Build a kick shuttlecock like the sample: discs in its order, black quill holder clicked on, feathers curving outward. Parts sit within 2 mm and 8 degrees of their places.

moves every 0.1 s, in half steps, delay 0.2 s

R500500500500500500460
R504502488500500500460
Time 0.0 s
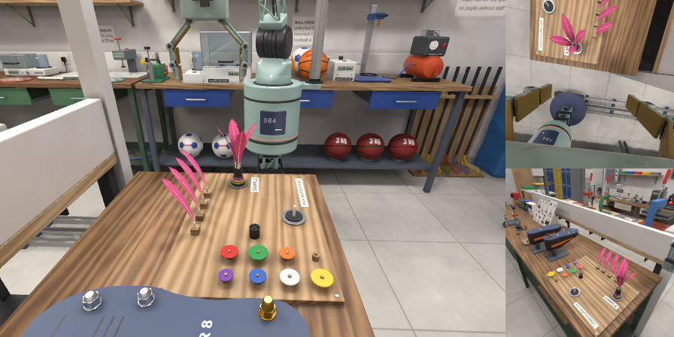C528 R468535463500600500400500503176e501362534

R509504468500502500460
R518508439498508501460
R527512413496516500460
R534516393489526500460
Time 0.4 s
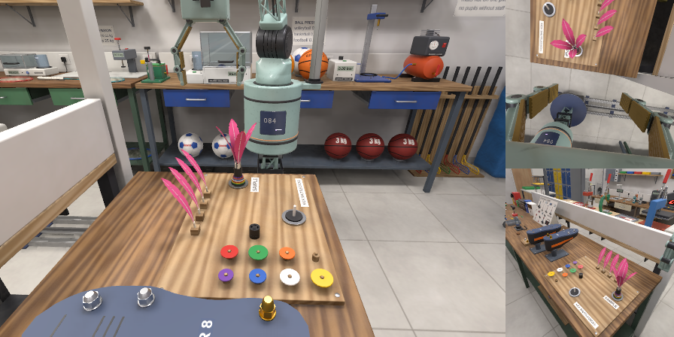C528 R469536458500600500400500504146e501363532

R536518388484538502460
R534516389480544504460
R532514389479546507460
R529516391479544507469
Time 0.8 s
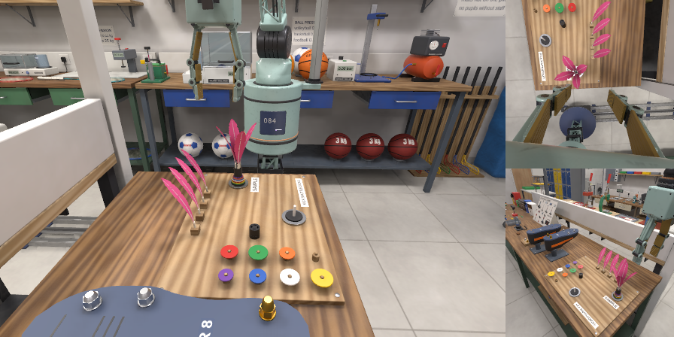C528 R476539436497600494404499527088e503368520

R529522397481538508500
R526532401483536507500
R526544405483534507500
R524552412486534508500
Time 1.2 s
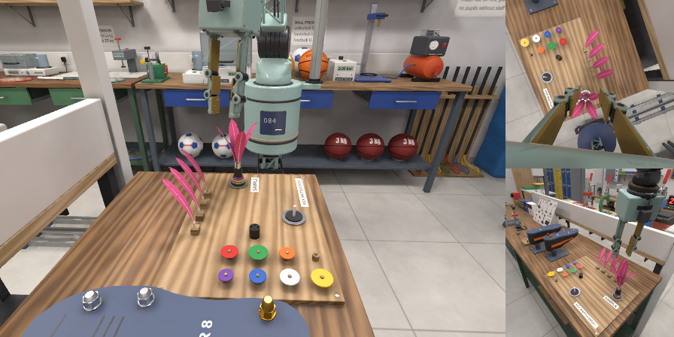C528 R482543414489598486416498555050e508374508

R521560420487532510500
R521564424487530510500
R521568429486528512500
R521572429487530512500
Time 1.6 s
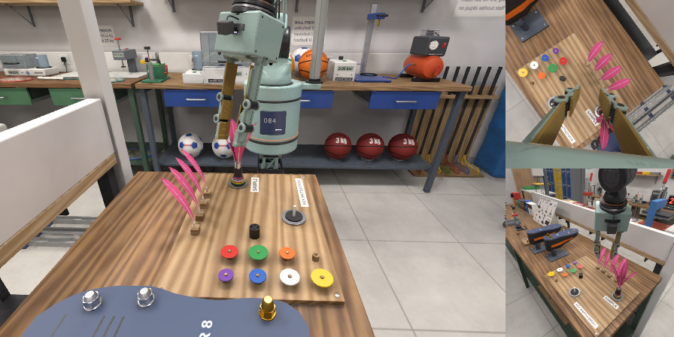C528 R488555396479596483433498574050e514384491

R521572429487526512500
R519568430489522511500
R517558437493516509500
R514548445494508507500
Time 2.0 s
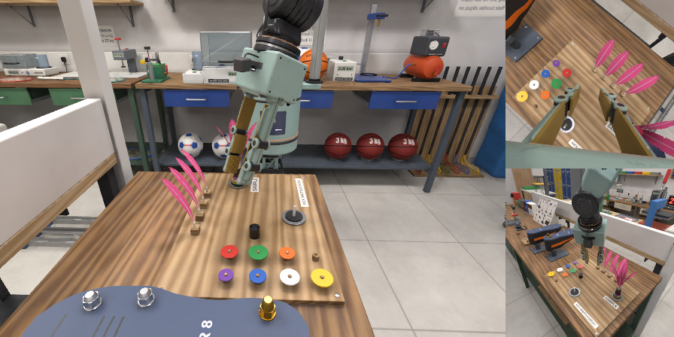C528 R492570381468593483449499586050e521399474

R509534459494504502500
R506520474
R504510483
R501504493
